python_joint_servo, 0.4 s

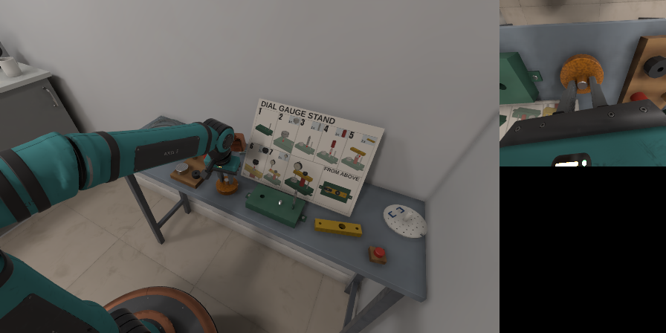R joints 21 -7 120 3 57 -18, 563 -185 41, 17 -2 -98, 9 100 0, 25. Camera 0 -396 653, 72 16 -68, 21 -98 0
arm.servo_j([0.373, -0.121, 2.093, 0.059, 1.000, -0.309])
arm.gripper.move(0.025)

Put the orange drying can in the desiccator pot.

arm.servo_j([0.369, -0.126, 2.075, 0.057, 1.024, -0.303])
arm.gripper.move(0.009)
